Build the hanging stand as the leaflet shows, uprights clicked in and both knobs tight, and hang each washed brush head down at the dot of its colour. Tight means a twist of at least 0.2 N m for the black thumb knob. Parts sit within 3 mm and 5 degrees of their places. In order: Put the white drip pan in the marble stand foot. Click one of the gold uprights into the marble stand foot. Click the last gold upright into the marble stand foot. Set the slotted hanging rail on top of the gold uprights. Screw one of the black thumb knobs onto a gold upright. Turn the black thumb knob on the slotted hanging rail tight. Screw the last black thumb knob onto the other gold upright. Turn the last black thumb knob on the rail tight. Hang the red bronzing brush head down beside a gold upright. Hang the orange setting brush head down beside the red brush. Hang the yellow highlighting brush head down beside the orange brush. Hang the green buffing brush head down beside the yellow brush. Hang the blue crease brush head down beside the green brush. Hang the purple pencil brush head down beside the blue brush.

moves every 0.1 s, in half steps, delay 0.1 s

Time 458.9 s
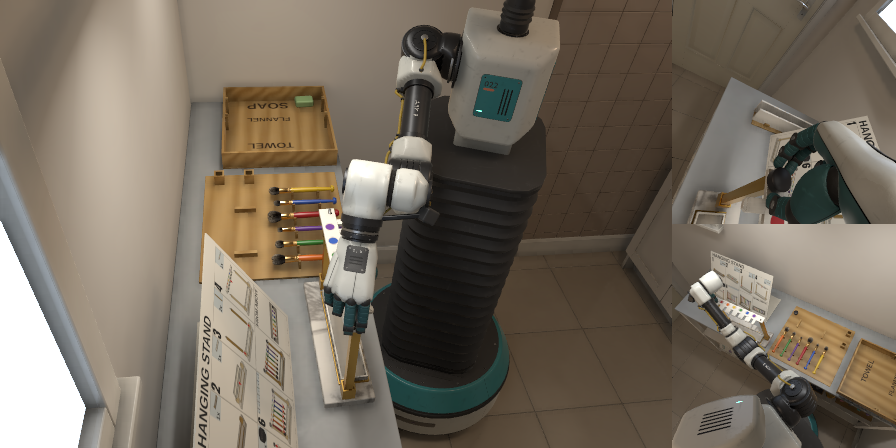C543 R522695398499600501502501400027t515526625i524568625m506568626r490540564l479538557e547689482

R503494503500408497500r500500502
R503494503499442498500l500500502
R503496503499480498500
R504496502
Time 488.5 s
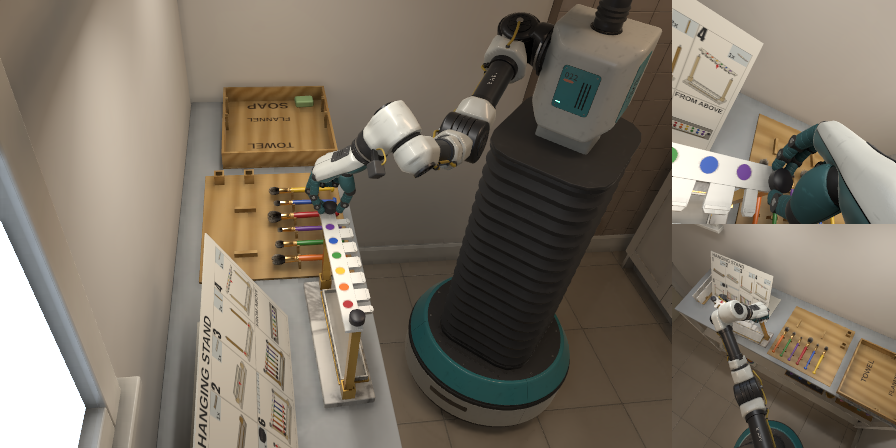C543 R510694466501600500404501528020t514529624i525563625m506565625r490540561l479540555e583679514

R504492502499540502500
R504492500500538500500r500501497l500500498
R504494500500538500500
R504494500500530500500t502509498i499495499m500494498r500500499l500500499
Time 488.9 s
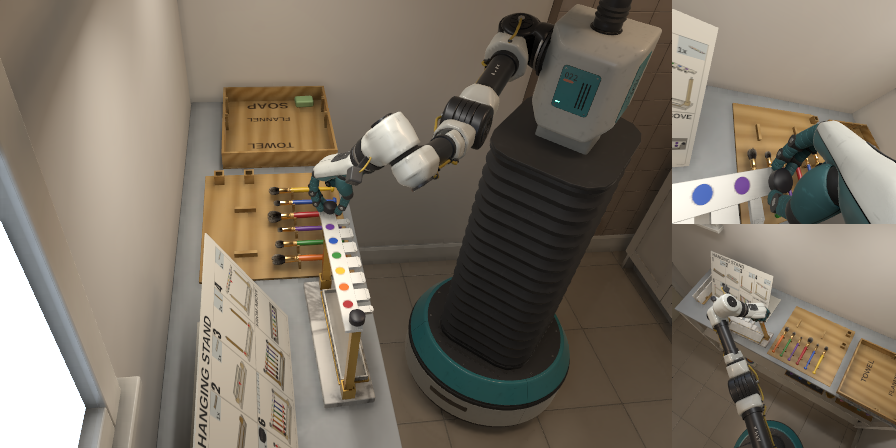C543 R510694466500600500416500555020t514529624i525563625m506565625r491541558l479541553e582667511

R504494500500500500500t501502500i500499500m500499500r500499501l500500501
R505494503500472500500t500498500i500502500m500501500
R505494503500462500500t500498500i500502500m500502500r500500501
R505494503500460500500
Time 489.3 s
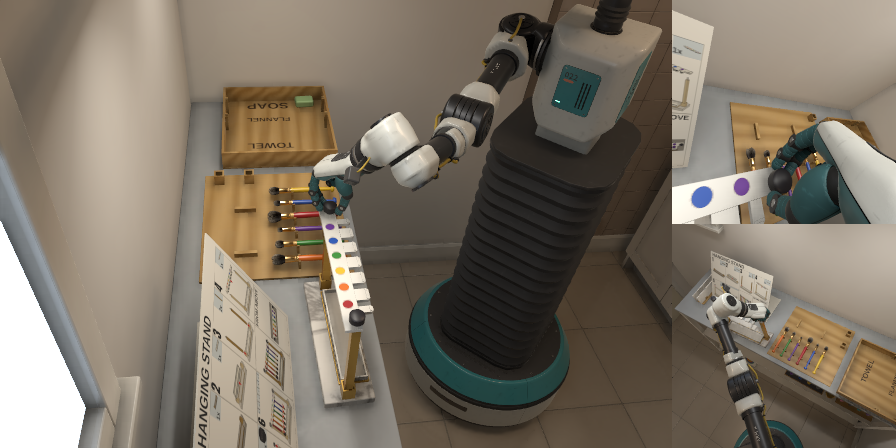C543 R510694466501600500411501545024t515527624i525566626m506567626r491540559l479541554e582672512

R504496502499460502500
R504498502500454500500
R504498502500432500500
R502498501500408500500
